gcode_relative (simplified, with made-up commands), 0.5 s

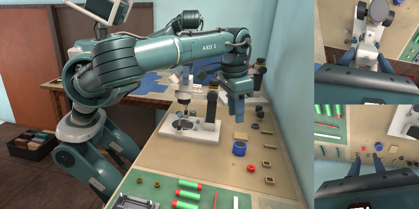R 491 -280 187, 17 3 -99, -19 98 0, 36. L 359 -58 220, 1 0 -100, -22 -98 0, 69. Base. Camera 325 -852 472, -9 91 -41, 100 10 -1

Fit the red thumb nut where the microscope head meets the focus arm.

T1 G91 G1 X39.4 Y-9.8 Z-55.2 A-1.2 B5.2 C35.8 S35.9
T2 G91 G1 X11.8 Y45.5 Z39.1 A0.3 B0.2 C13.5 S45.8
